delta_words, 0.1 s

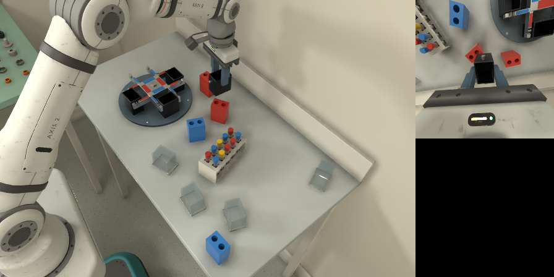R 39 671 761, 1 100 0, -53 0 85, 39. Base. Camera 818, 0 79 62, 100 -1 0

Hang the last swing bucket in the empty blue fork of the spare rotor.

R left 62 up 2 away 27 ccw 1 tipleft 1 close 9 B500500500
